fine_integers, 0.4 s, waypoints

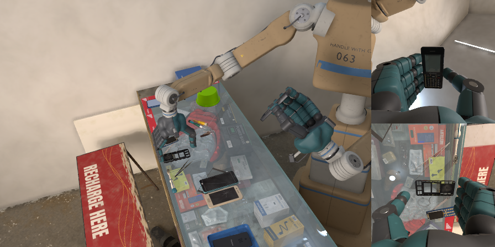R 536 -621 48, 2 0 -100, 68 -73 1, 124, tips 0 -77 180, 43 74 183, 14 74 183, -14 74 183, -43 74 183. L 553 -169 388, -12 -82 56, 95 6 30, 49, tips 0 38 180, 43 -37 183, 14 -37 183, -14 -37 183, -43 -37 183. Camera 1428 86 1037, -65 -46 -61, -50 86 -12
53624,-62059,4818,29155,11430,241,12444,0,-7655,18034,4273,7369,18343,1424,7369,18343,-1424,7369,18343,-4273,7369,18343,55338,-16884,38781,9068,5314,-12353,4924,0,3816,17972,4273,-3687,18332,1424,-3687,18332,-1424,-3688,18332,-4273,-3688,18333

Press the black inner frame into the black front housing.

53771,-62003,4659,29134,11415,257,12514,0,-7714,18022,4273,7433,18364,1424,7433,18364,-1424,7433,18364,-4273,7433,18364,55325,-16907,38794,9064,5309,-12355,3470,0,1818,17471,4273,-2725,18142,1424,-2725,18142,-1424,-2726,18142,-4273,-2726,18142
